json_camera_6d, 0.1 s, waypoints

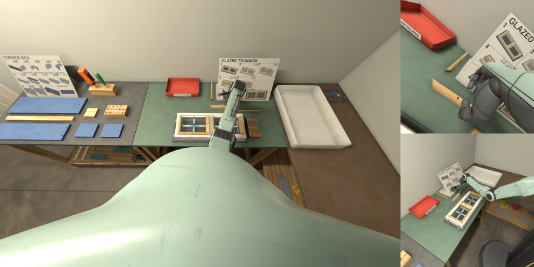R 184 -242 1000, 0 51 86, -6 -86 51, 16, tips 22 32 129, 23 81 130, 8 53 90, -14 48 80. Base. Head 0 62. Camera 836, 0 -47 -88
{"arm": {"position": [0.184, -0.242, 1.000], "rotation": [-0.998, 0.049, -0.027, -0.056, -0.857, 0.512], "gripper": 0.016, "thumb": [0.022, 0.032, 0.129], "index": [0.023, 0.081, 0.130], "middle": [0.008, 0.053, 0.090], "ring": [-0.014, 0.048, 0.080]}, "base": [0.000, 0.000, 0.000], "head": [0.001, 1.081]}

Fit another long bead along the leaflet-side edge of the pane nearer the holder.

{"arm": {"position": [0.184, -0.231, 1.019], "rotation": [-0.999, 0.045, -0.028, -0.053, -0.858, 0.511], "gripper": 0.016, "thumb": [0.022, 0.032, 0.129], "index": [0.023, 0.081, 0.130], "middle": [0.008, 0.053, 0.089], "ring": [-0.014, 0.048, 0.080]}, "base": [0.000, 0.000, 0.000], "head": [-0.006, 1.081]}
